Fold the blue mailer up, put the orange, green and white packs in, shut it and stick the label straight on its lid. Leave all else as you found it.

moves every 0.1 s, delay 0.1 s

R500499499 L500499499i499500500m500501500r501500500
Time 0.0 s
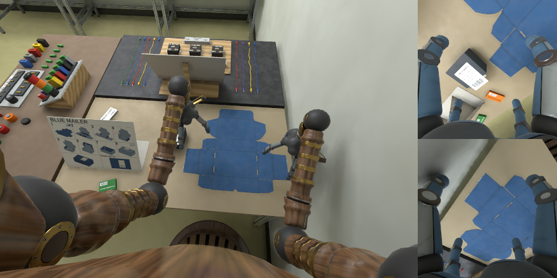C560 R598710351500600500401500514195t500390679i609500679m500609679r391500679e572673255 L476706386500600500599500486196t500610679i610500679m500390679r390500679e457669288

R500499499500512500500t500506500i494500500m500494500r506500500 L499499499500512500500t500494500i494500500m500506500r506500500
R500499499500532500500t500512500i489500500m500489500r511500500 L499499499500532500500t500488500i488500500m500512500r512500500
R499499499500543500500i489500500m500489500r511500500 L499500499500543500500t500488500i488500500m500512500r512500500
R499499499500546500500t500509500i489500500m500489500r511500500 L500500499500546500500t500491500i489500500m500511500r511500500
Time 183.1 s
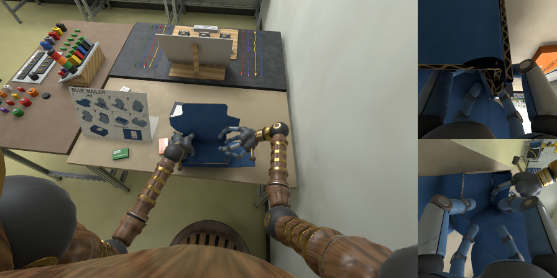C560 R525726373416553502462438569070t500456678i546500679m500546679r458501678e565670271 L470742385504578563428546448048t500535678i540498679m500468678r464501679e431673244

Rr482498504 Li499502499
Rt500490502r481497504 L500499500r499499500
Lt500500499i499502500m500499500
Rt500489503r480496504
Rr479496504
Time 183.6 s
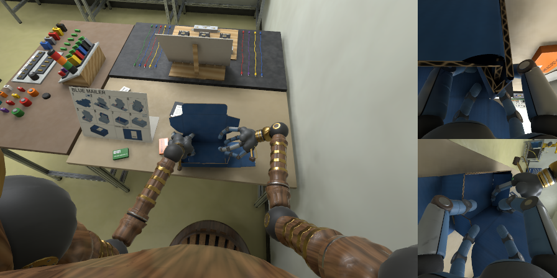C560 R525726372416554502462438569070t500456678i546500679m500546679r458502678e565670271 L470742385504578563428546448050t500536679i541499679m500467678r463501679e431673244

Rr478496504
Rt500489503r478496504 L500499500t500499500i496501499m500501500r502499499
Rt500488503r477495504 Lt500497499i494501498m500503499r504499498
Rr476495504 Lr504499499
R498508497 Lt500498499i495501498r503499499
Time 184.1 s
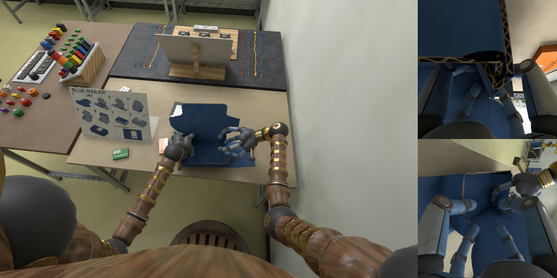C560 R525726373416554502462438569071t500455679i546500679m500546679r457501678e565670271 L470742385504578563428546448047t500535678i541499679m500468678r464500678e431673245

R498508497r475495504 Lt500499500i496500499m500499500r501499500
R498507497t500482502i506500500m500506500r468495503 Lt500500501i497500499
R498505497t500478501i508500500m500508500r463495502 Lm500498501
R499504497t500477501r461496502 Li498501499r500499500
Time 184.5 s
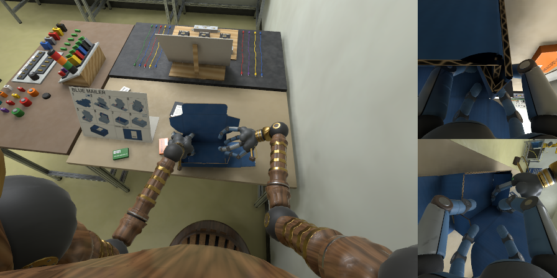C560 R525726373416554502462438568076t500452679i548500679m500548679r456499678e565670271 L470742385504578563428546448048t500535679i541498679m500468677r464500678e431673245

R499504497t500481500r462498501 Lt500500499
R498504498i502500500m500502500r463499501 Lm500499500
R498504500t500496500i498500499m500498500r482500502
R499503501t500511499i490500498m500490498r504502500
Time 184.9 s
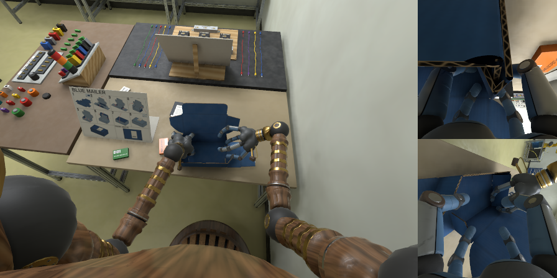C560 R525724372416555502461439569099t500435679i553500679m500553679r446499678e565670270 L470742386504578563428546448049t500535678i540498679m500467678r463500679e431673245

R499502500t500519497i482500495m500482495r518501497 Lt500499500i497501499m500501500r502500499
R499502499t500521495i479500493m500479493r523500494 Lt500497499i495501498m500504499r505500498
R500503498t500514496i487500495m500487495r517500495 Lt500496499i493501498m500505498r506500498
R500505498t500494502i516500504m500516504r486500503 Li495501499
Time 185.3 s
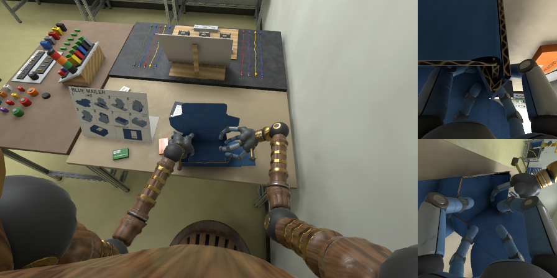C560 R525725371415553502462438569061t500455675i535500674m500535673r463500674e565670269 L470742385504578562428546448047t500535678i539498678m500468678r464501678e431673244

R500507498 Lt500498500i497501500m500501500r503499500
R500505499t500488504r482500505 Li499501500m500499501r501499500
R500506498t500488504r486499504 Lr500499500
Rt500487504r485499504 Lr500499500
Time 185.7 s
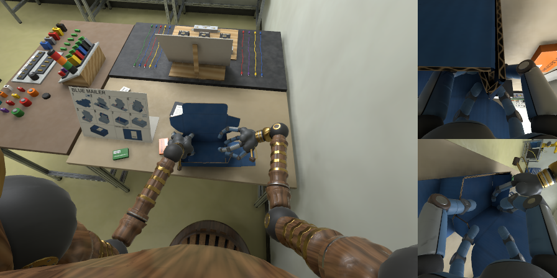C560 R525726372416554501462438569080t500453677i553500679m500553678r457501676e565670271 L470742385504578563428546448044t500533678i537498678m500470677r466501678e431673245

Rt500486503r483499504 Li500502500m500499501
Rt500486503r480499504 Lt500501500
Rt500487502r478499504 Li501502500
Rt500487502r477498504 Lm500499500
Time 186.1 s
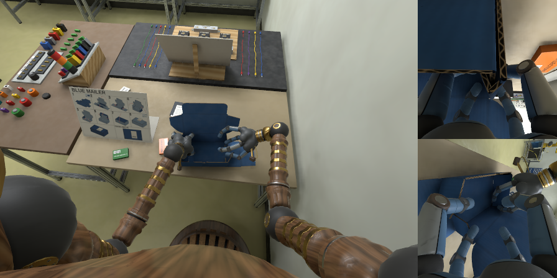C560 R526726372416554501461439569086t500448679i554500679m500554679r456501677e565670271 L470742385504578563428546448046t500534678i537498678m500469678r466501678e431673245

Rt500487502r475498504 Lr500499500
Rr473499504 Lt500499500i501502501
Rr472499504
Rr470499504
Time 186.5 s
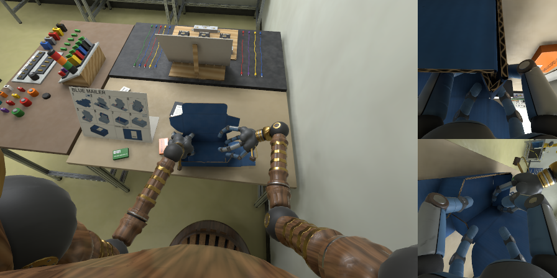C560 R526726373416555501461439569089t500445679i554500679m500554679r454500677e565670271 L470742385504578563428546448047t500534679i538499679m500468678r465501678e431673245

Rr469499503 Li500501500
Rr467499503
R497509499t500498500i499500500r488500503
R498511501500500503500t500507498i491500498m500492498r502500500
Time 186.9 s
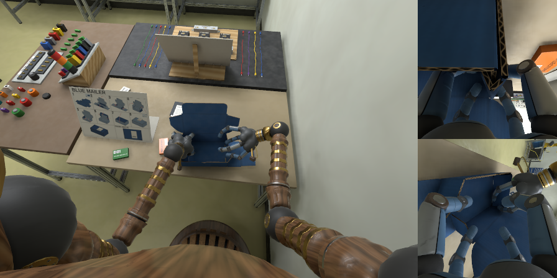C560 R526726373416555502461439569089t500445679i554500679m500554679r453500677e565670271 L470742386504578563428546448047t500534679i538499679m500468678r465501679e431673245

R498511502t500513497i483500496m500483496r513500497
R498509501t500515496i477500493m500476493r516499495
R499507498t500512497i480500494m500480494r514497496
Rt500508498i486500496m500486496r509499497
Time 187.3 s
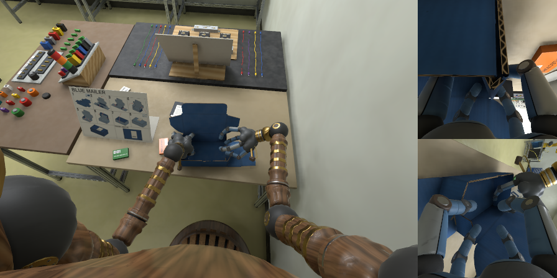C560 R525728373416554501462439569054t500462675i536500674m500536674r468501673e565669271 L470742385504578562428546448047t500534679i539499679m500468678r465501679e431673244

R501502498t500505500i492500499m500493499r505500499 Li499501500
R501502499t500488506i515500507m500515507r482500507
R501502499t500484507
Rt500481507m500515506
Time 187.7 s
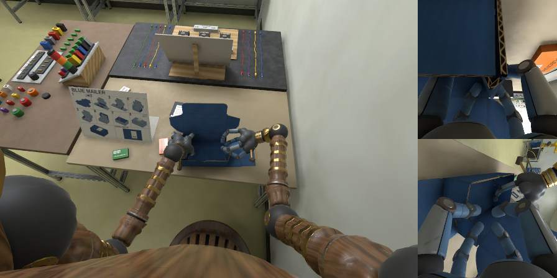C560 R525729373415553501463438569047t500467675i533500675m500533675r469500674e565669272 L470742385504578563428546448046t500534679i539499679m500468678r465500679e431673244

R500500499t500482505r485500505
Rt500483505r484500506
Rt500485503r483499505
Rt500487503r482499505
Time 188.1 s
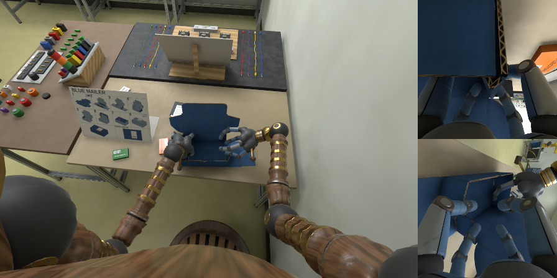C560 R526728373415553501462438569067t500457679i543500679m500543679r464501676e565669272 L470742385504578563428546448046t500534679i539499679m500468678r465500679e431673244

Rr481498505
Rr480499505
R499508497t500489502r479498506
R499511496r477498506
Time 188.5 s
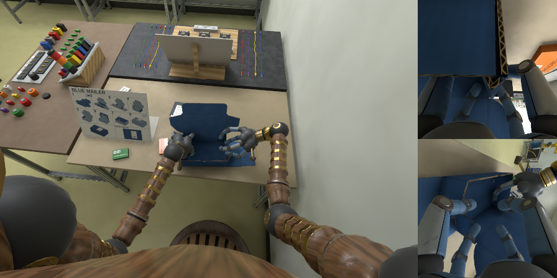C560 R526727373416554501462438569068t500455679i543500679m500543679r464501676e565669273 L470742385504578563428546448046t500534679i538499679m500468678r465500679e431673245

R498512496t500489502r475498506 L501500499
Rr473497506
Rr472496506
R499510497r470495507
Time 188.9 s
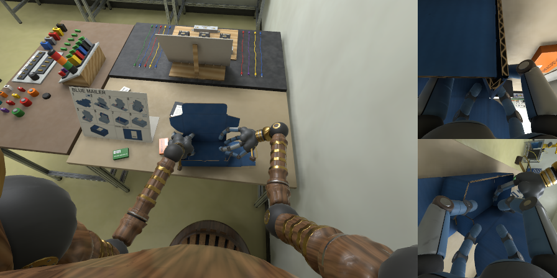C560 R526728374416554501461439569066t500458678i543500679m500543679r464503676e565669273 L470742385504578563428546448046t500534679i538499679m500468678r465500679e431673245

Rt500486503r468494507
Rr466494507
Rr465493507
R498511498498501502500t500486503r463493507
R499512498495501502500r462492506
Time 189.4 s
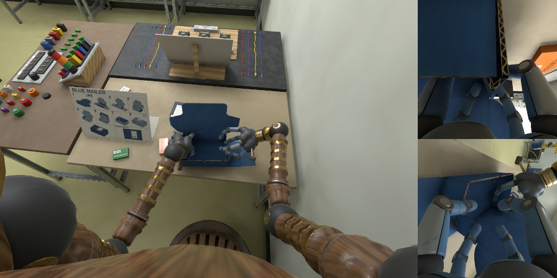C560 R526728374416554500462439569067t500457678i543500679m500543679r464502676e565669274 L470742386504578563428546448046t500534679i538499679m500468678r464500679e431673245

R499512497495500502500t500485503r459493506
R498513496497500502500r457493506
R498513495498501502500r455495506
R498513494498501501500r453495506
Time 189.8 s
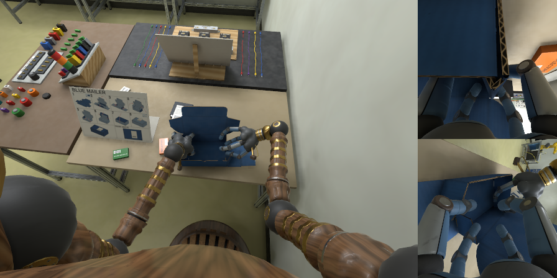C560 R526728374415553497461442572068t500456679i543500679m500543679r465499676e565668276 L470742386504578563428546448046t500534679i538499679m500468678r464500679e431673245

R497513494497501502500r452496506
R496513494497501502500r451496506
Rr451497505
Rt500487503r481500501 L500500500500499500500
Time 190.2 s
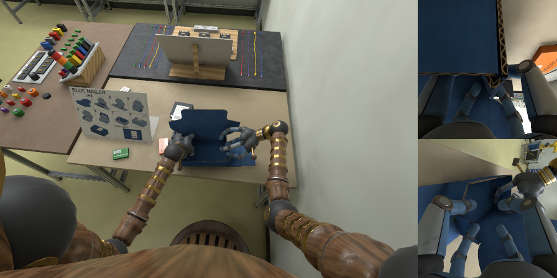C560 R527729372416554496461446575067t500457678i543500679m500543679r431496683e565668277 L470742386504578563428546448046t500534679i538499679m500469678r465500679e431673245

Rr525504498
Rt500485504r535504497
Rr529503496
Rr515502497
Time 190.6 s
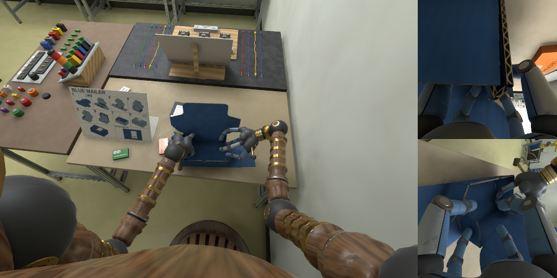C560 R526729372416555495461448576067t500457678i543500679m500543679r449499680e565668276 L470742385504578563428546447046t500534679i538499679m500468678r465500679e431673244

hold
Rt500485504
hold
R498505496r501500500 L500499499t500501500i500501500m500498501r499500500
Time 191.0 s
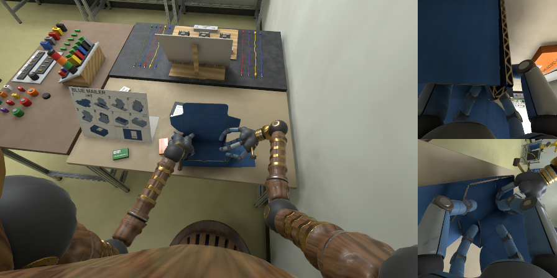C560 R526729372416555495461448576067t500457679i543500679m500543679r455500679e565668276 L470742385504578563428546447046t500534679i538499679m500468678r465500679e431673244

R499499496t500484504 L501499498t500504500i502501500m500494501r497500500
R499493495506501503500t500479502i506500500m500506500r495500500 L502498498t500507500i504501500m500491501r494500500
R500490494509501503500t500480500i508500500m500508500r493500500 L502498498t500507500m500491500r494500500
R500489492512501502500r493500500 L501498497i503501500
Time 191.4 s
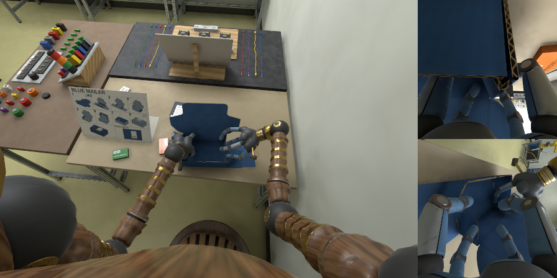C560 R527726371416554498462443573088t500440681i547500679m500547679r452500679e565669271 L471742384504578563428546447060t500540679i541499679m500461679r460500679e431673243

R500489491514502502500t500493499 L501498496
R500492493511502502500t500500499i502500500
Rt500504499 L501500499
R500499499t500510499 Li500502499
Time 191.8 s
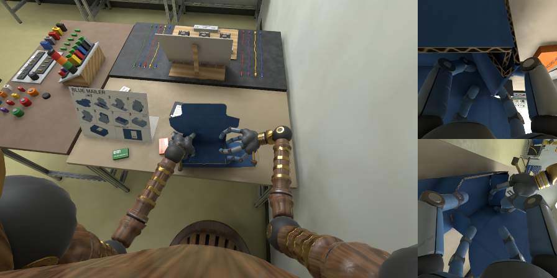C560 R527722369415552507464433565096t500435680i552500679m500551679r448500679e567672263 L471741384504578563428546447065t500542679i543499679m500458679r458500679e431673244

Rt500512499 Lr500499500
Rt500510499 Li500502500
hold
hold
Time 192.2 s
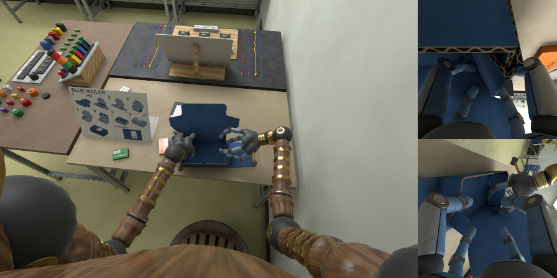C560 R527722369415552507465433565084t500447679i552500679m500551679r448500679e567672262 L471741384504578563428546447065t500542679i543500679m500458679r458500679e431673243

Rt500501500
Li499501500
hold
hold
R499499499502494499500 L501500498
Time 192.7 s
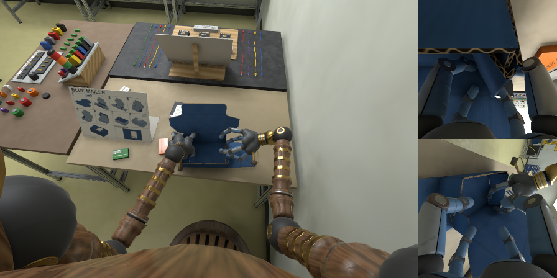C560 R527722369415552507465433565084t500448679i552500679m500551679r448500679e567672262 L471741384504578563428546447065t500542679i543500679m500458679r458500679e431673243

R499499500504489499500
R498500500504489499500 L500500499
R498501500503491499500
R499503499
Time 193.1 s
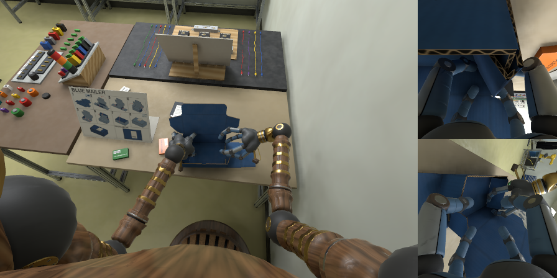C560 R526723369415553498456430556084t500448679i552500679m500551679r448500679e566670269 L471742383504578563428546447065t500542679i542500679m500458679r457500679e430673243

R499504499500498500500 Lr501499500
R498504499 Li499500500
R497504501501500500500
R497504502t500496501 L500500498500501501500
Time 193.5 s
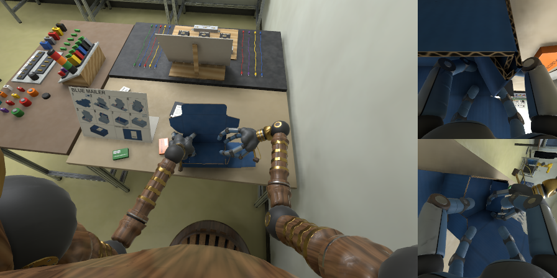C560 R525724369415553496454430554080t500452678i552500679m500551679r448500679e565669271 L471742383504578563428546447065t500542679i542500679m500458679r457500679e430673243

R497503502 L500500496
R496503502501501500500t500494502 L500499494500501501500
R496503502t500493502 L500499494501501501500
R498503500501500501500t500493502
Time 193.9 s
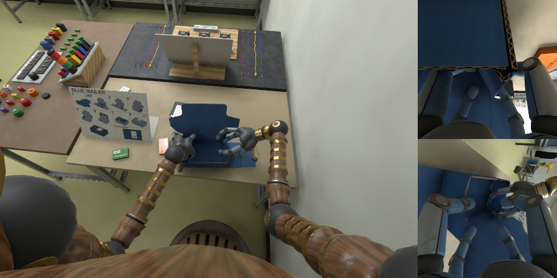C560 R524725371415553497454429553080t500451678i552500679m500551679r448500679e565669272 L471742382503578563427545448065t500542679i542499679m500458679r457500679e429672242

Rt500492501 L501499499500500501500i500502500
Lr502500499
Rt500492501 Lr503500499
R500501498
